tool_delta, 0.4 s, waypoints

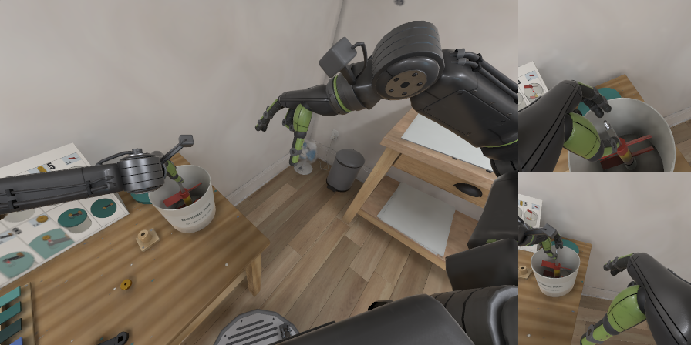R 37 226 311, -38 92 -10, -51 -12 85, 96, tips 15 -12 123, 24 105 124, 6 106 125, -10 40 66, -22 39 59. L -256 399 383, 12 93 35, 70 17 -69, 39, tips 15 -20 124, 23 -74 125, 6 -74 126, -10 -41 65, -22 -39 58. Base. Camera 623, 0 71 70, 100 0 0

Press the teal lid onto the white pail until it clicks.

R500500500500500500500t500500500i499500500r500500500l500500500 L503434449499499501505t500502500i500498500m500498500r500501501l501500501 B499500500
